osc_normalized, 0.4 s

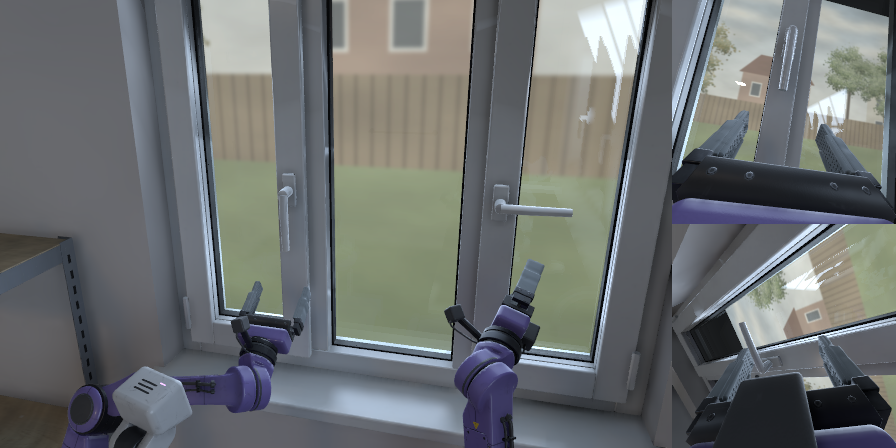R 415 -559 316, 87 -28 40, 46 19 -87, 94. L 418 -99 248, 87 -1 50, -1 -100 0, 94. Camera -510 -473 728, 91 25 -32, 26 -96 -1

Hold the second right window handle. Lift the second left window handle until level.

[0.001, -0.002, 0.274, 0.000, 0.000, 0.000, -1.00, -0.002, -0.003, 0.271, 0.000, 0.000, 0.000, -1.00]
